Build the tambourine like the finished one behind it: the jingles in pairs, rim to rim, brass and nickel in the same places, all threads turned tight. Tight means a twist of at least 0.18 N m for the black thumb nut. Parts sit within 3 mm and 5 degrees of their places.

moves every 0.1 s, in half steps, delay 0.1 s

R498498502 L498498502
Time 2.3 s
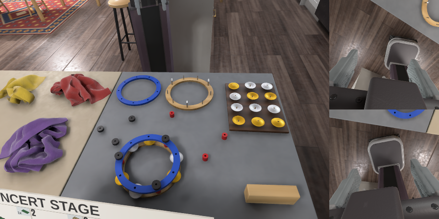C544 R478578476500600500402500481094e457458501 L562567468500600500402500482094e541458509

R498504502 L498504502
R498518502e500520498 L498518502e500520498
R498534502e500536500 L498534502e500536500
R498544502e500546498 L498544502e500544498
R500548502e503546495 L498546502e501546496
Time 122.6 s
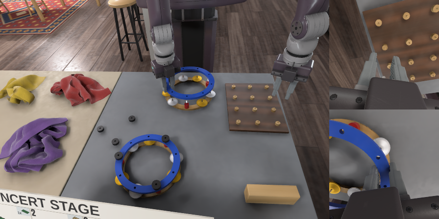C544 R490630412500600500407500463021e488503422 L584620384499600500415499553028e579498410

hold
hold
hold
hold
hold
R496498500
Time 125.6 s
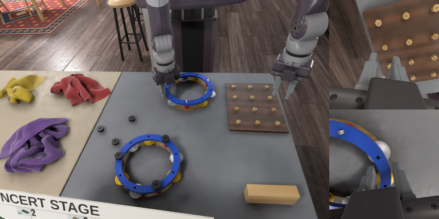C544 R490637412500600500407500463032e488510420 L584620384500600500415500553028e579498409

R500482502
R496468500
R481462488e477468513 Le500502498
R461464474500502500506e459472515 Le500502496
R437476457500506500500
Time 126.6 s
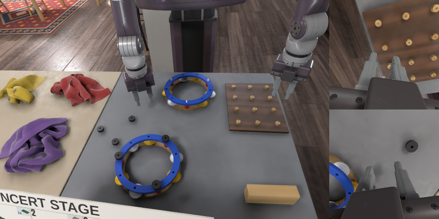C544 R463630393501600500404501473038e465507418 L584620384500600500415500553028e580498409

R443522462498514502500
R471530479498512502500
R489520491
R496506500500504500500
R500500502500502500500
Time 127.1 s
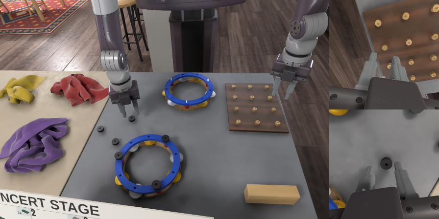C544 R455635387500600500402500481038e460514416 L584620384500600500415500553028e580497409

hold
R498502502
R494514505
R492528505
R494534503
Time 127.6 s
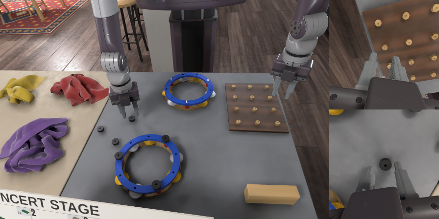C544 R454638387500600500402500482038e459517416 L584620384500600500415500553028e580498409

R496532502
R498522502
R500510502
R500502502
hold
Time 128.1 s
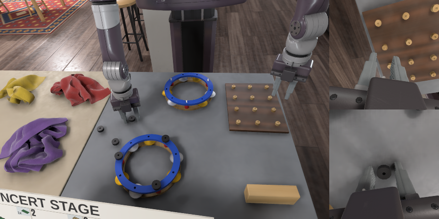C544 R454644387500600500402500482038e459522415 L584620384500600500415500553028e580497409

R500498500500500500475
R500498500
hold
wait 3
R500486502
R500468502
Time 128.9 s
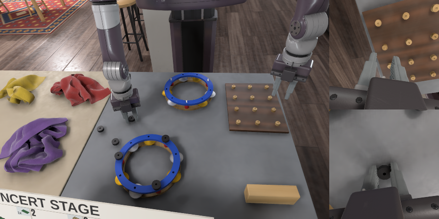C544 R454643387500600500402500482024e459521415 L584620384500600500415500553028e580498409

R500450502
R500434504500498500500
R511420509500486500500
R526416517500472500500
R554444532502466500500
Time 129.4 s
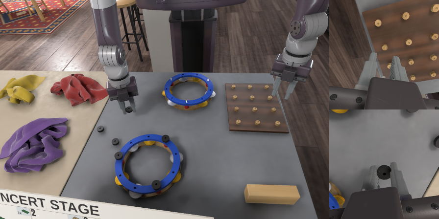C544 R455626388500600499403499474024e461503419 L584620384500600500415500553028e580498409

R580478545502466500500
R590494552502466500500
R592498552502468498500
R592500552500468498500
R593502554500466498500
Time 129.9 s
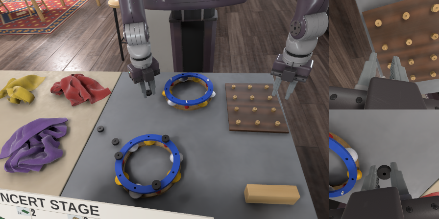C544 R478621400499600500416499445024e479497423 L584620384500600500415500553028e580498409

R593502554502466498500
R595500554502466498500
R592500552500466498500
R593500554500466500500
R593500554500466500500
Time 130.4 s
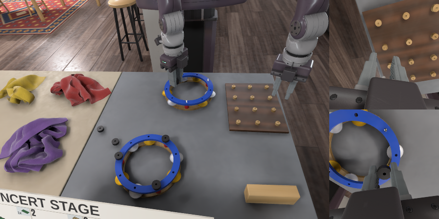C544 R503622414499600500438499422024e500496431 L584620384500600500415500553028e579498409

R594500552502466498500
R592502552502466498500
R586504551500466498500
R565512539500466498500
R541518524502468498500
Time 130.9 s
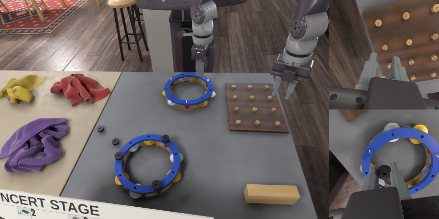C544 R528622427499600499466499406024e517498441 L584620384500600500415500553028e579498408

R517512512502482498500
R504504504500494498500
hold
hold
R500514502
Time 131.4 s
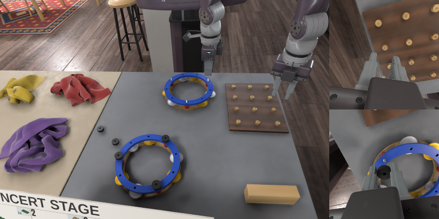C544 R531625429500600500477500403024e519500442 L584620384500600500415500553028e579498408

R500530500
R498532500
R498524502500494500500
R498514502500462500500
R498506502498426500500
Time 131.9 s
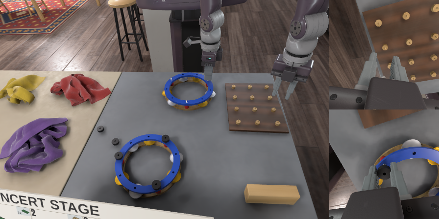C544 R532632429500600500483500401024e520507440 L584620384500600500415500553028e579498409

R496502502498412500500
R496502502500410500500
R498502500500408500500
R500502500500410500500
R500500502500408500500
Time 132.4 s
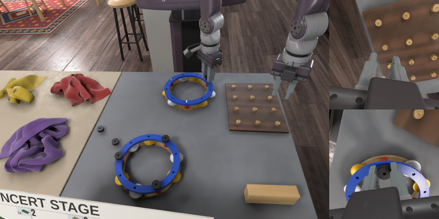C544 R531633428500600500562500422024e521507440 L584620384500600500415500553028e579498408

R500498504500408500500
R498498504500408500500e496500502 Le500500498
R496500502500416498500
R496502500500450500500
R500504500500482500500
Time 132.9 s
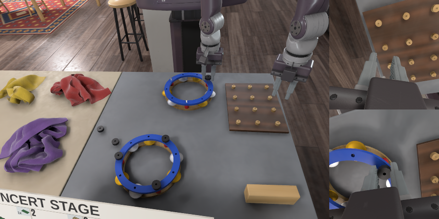C544 R531633429500600500600500491024e521508440 L584620384500600500415500553028e579497408

R500504502
hold
hold
R498500502500500500514 L482498516500484500500
R498498502 L463500532500468500505
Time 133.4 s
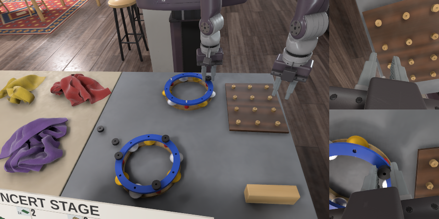C544 R532634429500600500600500495029e521508440 L584620385500600500414500551028e579497408

R498484502 L441500549500464500500
R494472499500502500500 L423500563500464500500
R470478481500512500500 L413500570500464500500
R445492460500520500500 L414502572500464500500
R427498444500524500500 L415502570500464500500e423500513
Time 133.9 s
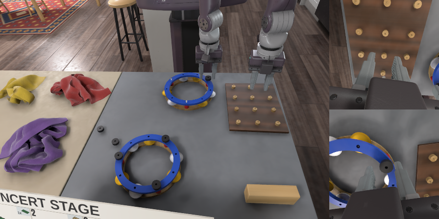C544 R527630426500600500599500489038e516504436 L565621400500600500402500519033e563495410

R414498435500526500500 L415502568500464500500
R410498432498526500500 L413502570500464502500
R408498432498526500500 L414502574500464502500
R410498432500524500500 L416502572500464502500
R410498434500524502500 L419504569502464502500
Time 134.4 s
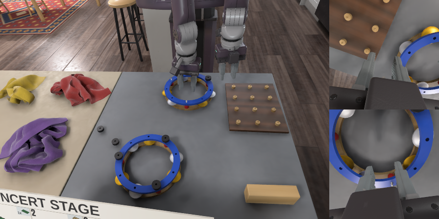C544 R504630407501600500594499465038e495505423 L542622419501600499401501484033e538495418

R410498432498526502500 L439514551500464502500
R410498432498526502500 L465520530500466502500
R412498429498526502500 L485514514500478504500
R412498429498526502500
R410498432498524502500 L500500502
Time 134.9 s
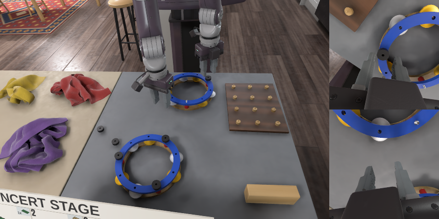C544 R479630388501600500583500444038e475509416 L531625429500600499409500458033e527499423

R410498432498524502500
R410498430498526502500
R410498432500526502500
R412500431500526500500
R418506435498526500500
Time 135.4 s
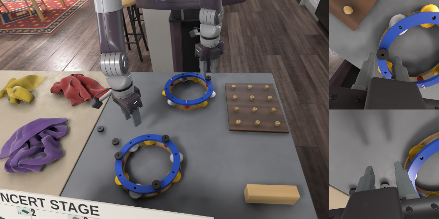C544 R455630370501600501567500426038e459520413 L531626429500600500409500458033e527499423

R440518452498524502500
R467528476498522502500
R487520491498516502500
R498506498
hold
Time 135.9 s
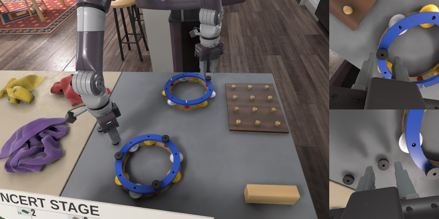C544 R443635361501600500552500415038e455532412 L531626429500600500409500458033e527499423

hold
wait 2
R502498502 L502500502
R504498502 L504500500
hold
hold
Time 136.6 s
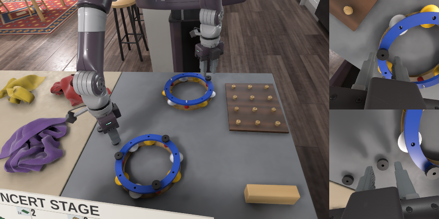C544 R443635361500600500552500415038e455532412 L531626429500600500409500458033e527499423

hold
R496512504 L502514504
R492528505 L505528506
R494534503 L502530504500500500500
R498532502 L502526502
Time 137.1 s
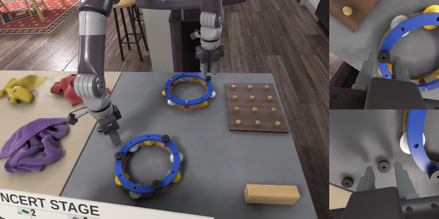C544 R442639361500600500552500415038e454537413 L531630429500600500409500458033e526505421

R500522502 L502516502
R500510502498500500474 L500508502500494500500
L500502502500460500500
L502498502500422500500
R502498502 L502498502500406500500
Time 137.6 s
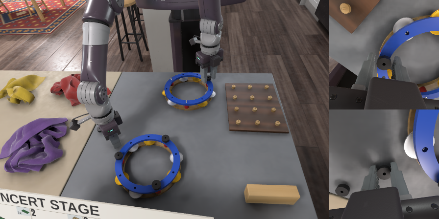C544 R442644361500600500552500415024e454541413 L531633429500600500420500440033e526507421

L500500502500404500500
L500500502500404500500
L502498502500404500500
L502498502498404500500
L500498502498404500500
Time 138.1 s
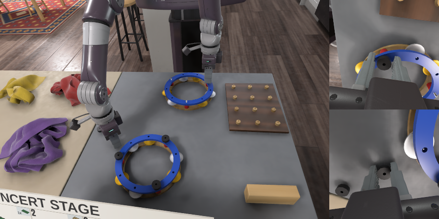C544 R442644361500600500552500415024e454541413 L531633429500600500499500400033e526507421

L500498502500404500500
L502500502500410500500
L502500502500444500500
hold
hold
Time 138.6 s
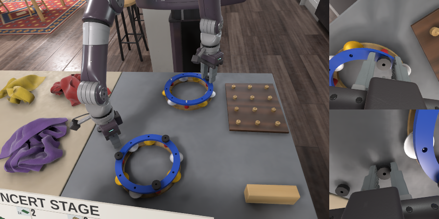C544 R442644361500600500552500415024e454541413 L531633429500600500565500424033e526507421

L500498500500500500480
hold
hold
hold
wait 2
R502484502
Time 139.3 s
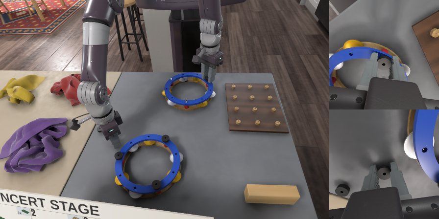C544 R442644361500600500552500415024e454541413 L531633429500600500565500424025e526507421

R502468502
R500448502
R502432504
R510418515502512500500
R519414528502524500500
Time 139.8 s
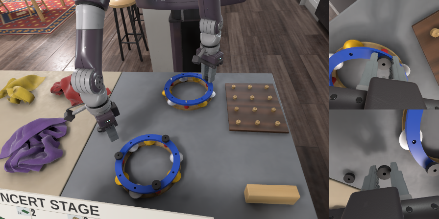C544 R443629362500600499549499413024e455524413 L531633429500600500565500424025e526507421

R536442554502526500500
R553474579502526500500
R562492590502528500500
R562498590502528500500
R562500590502528500500
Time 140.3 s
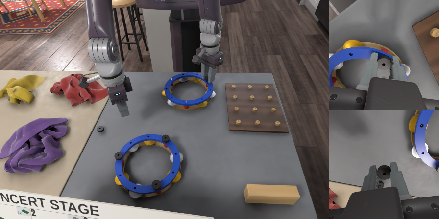C544 R456621381500600499525499403024e462504418 L531633429500600500565500424025e526507421

R563500592502528500500
R563500592502528500500
R563500592502528498500
R563500592500528498500
R560500590500528500500
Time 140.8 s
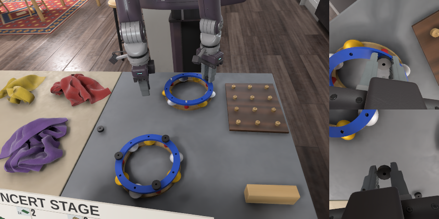C544 R473621406500600499499499400024e473496424 L531633429500600500565500424025e526507421

R562502590502528500500
R562502590502528500500e561494519
R560500590502528500500
R558502584500528500500
R545510563500528500500
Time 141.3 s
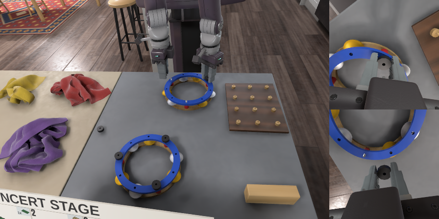C544 R490622429499600499472499404024e491495431 L531633429500600500565500424025e526507421

R527518539502526498500
R512514519502516498500
hold
hold
hold
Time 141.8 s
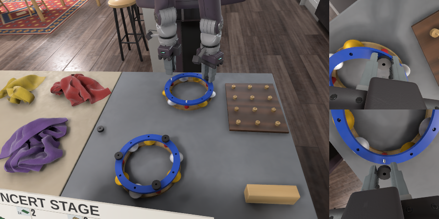C544 R493625434500600500461500408024e495497432 L531633429500600500565500424025e526507421

hold
R500516502
R498532502
R498532502
R500524502498494500500
R500514502498462500500
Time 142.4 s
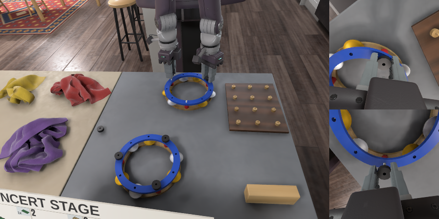C544 R493631435500600500462500408024e496504430 L531633429500600500565500424025e526507421

R500506500500426500500
R500502502500410500500
R500502502500410500500
R500502500500410500500
R500502500500408500500
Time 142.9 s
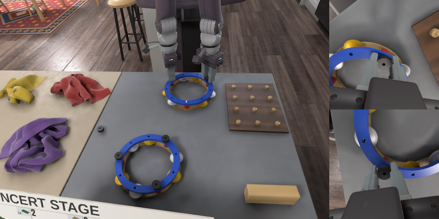C544 R493633435500600500532500405024e496506429 L531633429500600500565500424025e526507421

R502500500500408500500
R502500502500410498500
R502498504500410498500
R500498504498408500500
R498498502498408500500
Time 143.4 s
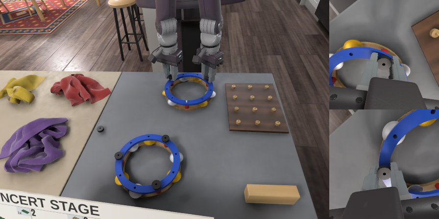C544 R493633435500600500593500463024e496506430 L531633429500600500565500424025e526507421

R498500502500416500500
R500504500502448500500
R500506500
hold
R502500502498500500500
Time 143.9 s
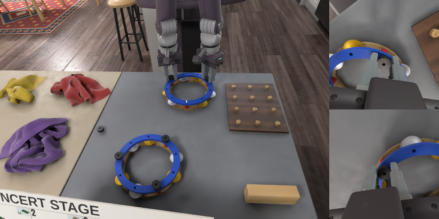C544 R493634435500600500599500512024e496507429 L531633429500600500565500424025e526507421

R502500502
hold
L500500502
R502502500
R502504500500508500500 L500504502500508500500
R502504500500546500500 L500504502500546500500
R502504500498586500500 L500504502500586500500
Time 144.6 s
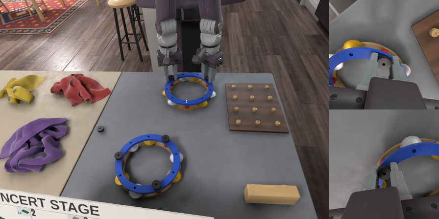C544 R493634435500600500600500506024e496507429 L531633429500600500559500419025e526507421

R502504500498606500500 L500504502500604500500
R502504500500610500500 L500504502500610502500
R502504500500610500500 L500504502500610502500
R502504500500610500500 L500504502500608500500
R502504500500610500500 L500504502500610500500
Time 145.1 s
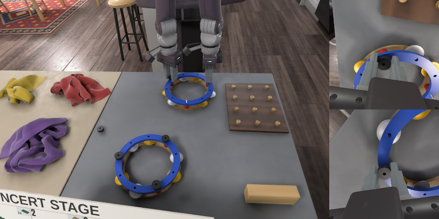C544 R493634435500600500560500420024e496507429 L532633429500600500466500406025e526507421

R502504500500610500500 L500504502500610500500
R502504500500610500500 L500504504500608500500
R500504500500610500500 L500504504500608500500
R500504500500610500500 L500504504500610500500
R500504500500610502500 L500504504500610500500
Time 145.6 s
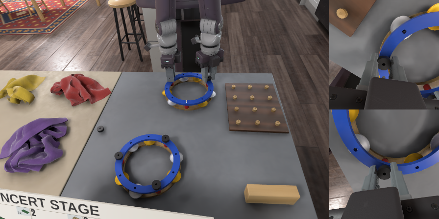C544 R493634435500600500463500407024e496507429 L531633429500600500402500481025e526507421

R500504500500610500500 L500504504500610500500
R500504500500610500500 L500504504500608500500
R500504500500610500500 L500504504500608500500
R500504500500610500500 L500504504500610500500
R500504500500610500500 L502502504500608500500
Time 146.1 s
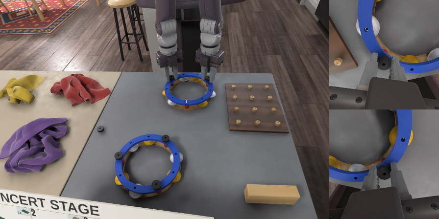C544 R493634435500600500401500484024e496507429 L531633429500600500433500574025e526507421

R500504500500610500500 L502502504500610500500
R500504500500610500500 L502502504500610500500
R500504500500610500500 L502502502500608500500
R500504502500610502500 L502502502500608500500
R500504502500610502500 L502502502500610500500e496504496
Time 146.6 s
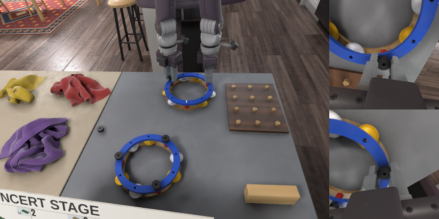C544 R493634435500600500435500576024e496507429 L531633429500600500529500596025e527507421

R500504502500610500500 L502502502500610500500
R500504502500610500500 L500502502500608500500
R500504502500610500500 L500502502500608500500
R500504502500610500500 L500502502500608500500
R502504502500610500500 L500502502500610500500
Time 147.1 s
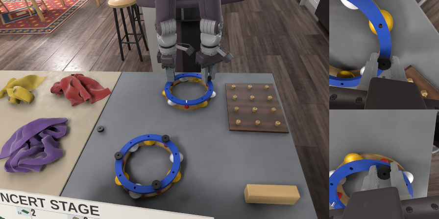C544 R493634435500600500532500595024e496507429 L531633429500600500597500524025e526507421

R502504502500602500500 L500502502500602500500
R502502500500564500500 L500502502500562500500
R502502500500524500500 L500502502500522500500
R500502500500506500500
hold
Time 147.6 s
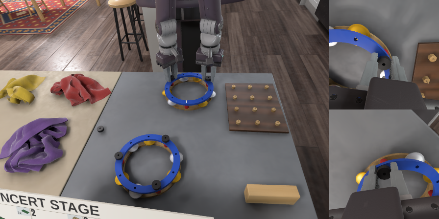C544 R493634435500600500579500561024e496507429 L531633429500600500594500466025e526507421

R502504500500500500510 L500502502500500500510
R502504500500500500508 L500502502500500500508
R500502502
hold
R500498504500494500500 L500498502498492500500
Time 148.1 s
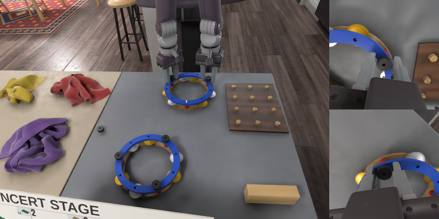C544 R493635434500600500579500561032e496508429 L531634429500600500594500466033e526508421

R500498502500456500500 L500498502498454500500
R500498500500414500500 L500500502500414500500
R500498500500396500500 L500500502500396500500
R500500500500392500500 L500498502500392500500
R500500502500392500500 L500498502500392500500
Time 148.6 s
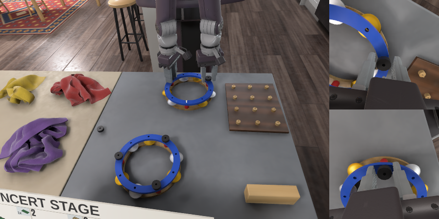C544 R493634434500600500527500596032e496508429 L531634429500600500596500529033e526508421

R500498502500392500500 L500500502500392500500
R500498502500392500500 L500500502500392500500
R500498502500392500500 L500498502500392500500
R500500502500392500500 L500498500500392500500
R500500502500392500500 L500498500500392500500
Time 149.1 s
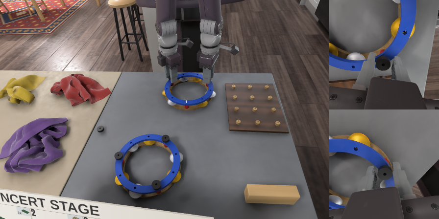C544 R493634435500600500432500573032e496507429 L531634429500600500524500597033e526508421

R500498502500392500500 L500500502500392500500
R500498502500394500500 L500500502500392500500
R500498502500392500500 L500498502500392500500
R500498500500392500500 L500498500500394500500
R500498500500392500500 L500498502500394500500
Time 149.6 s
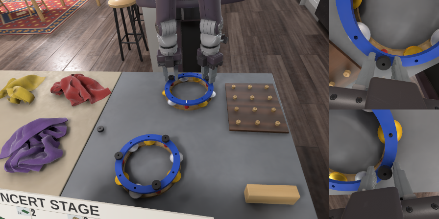C544 R493634435500600500402500479032e496507429 L532634429500600500429500571033e526508422

R500500502500392500500 L500498502500392500500
R500500502500394500500 L500500502500392500500
R500498502500392500500 L500500500500392500500
R500498502500392500500 L500498500498392500500
R500498502500392500500 L500498502498392500500
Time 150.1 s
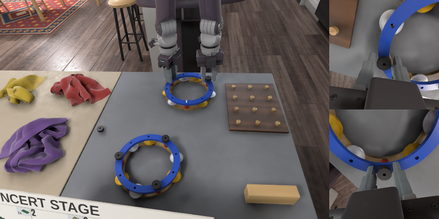C544 R493634434500600500468500405032e496507429 L531634429500600500403500476033e527508422

R500498502498392500500 L500498502500392500500
R500498502498392500500 L500498502500392500500
R500500502500392500500 L500498502500392500500
R500500502500394500500 L500500502500394500500
R500498502500392500500 L500500502500392500500
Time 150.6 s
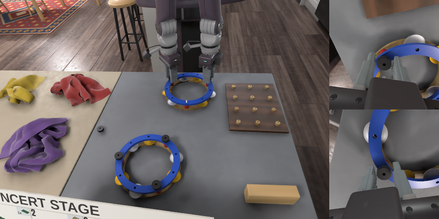C544 R493634435500600500564500423032e496507429 L531634429500600500470500405033e527507422

R500498502500392500500 L500498502500392500500
R500498502500392500500 L500498502498392500500
R500498502500400500500 L500498502498398500500
R500498500498438500500 L500498502500438500500
R500500500498478500500 L500500502500478500500
